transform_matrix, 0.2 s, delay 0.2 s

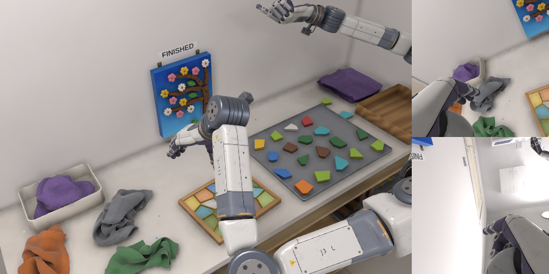R 694 -267 575, 78 12 61, 5 96 -26, 72, tips 15 -12 123, 15 106 124, 6 44 75, -10 40 67, -21 39 60. L 564 284 358, 0 0 -100, -100 0 0, 96, tips 15 12 123, 21 -106 124, 4 -106 125, -12 -107 122, -28 -104 102. Base. Camera 78 832 1028, 50 -59 -63, -79 -61 -5
right matrix: 0.624 0.054 0.780 0.694 -0.238 0.963 0.124 -0.267 -0.745 -0.264 0.613 0.575; gripper: 0.072; thumb: 0.015 -0.012 0.123; index: 0.015 0.106 0.124; middle: 0.006 0.044 0.075; ring: -0.010 0.040 0.067; little: -0.021 0.039 0.060
left matrix: 0.000 -1.000 0.000 0.564 -1.000 0.000 -0.001 0.284 0.001 0.000 -1.000 0.358; gripper: 0.096; thumb: 0.015 0.012 0.123; index: 0.021 -0.106 0.124; middle: 0.004 -0.106 0.125; ring: -0.012 -0.107 0.122; little: -0.028 -0.104 0.102
base: 0.000 0.000 0.000

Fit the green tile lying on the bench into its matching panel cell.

right matrix: 0.006 0.243 0.970 0.742 0.461 0.860 -0.218 -0.358 -0.888 0.448 -0.107 0.474
left matrix: 0.000 -1.000 -0.001 0.564 -1.000 0.000 -0.001 0.284 0.001 0.001 -1.000 0.358
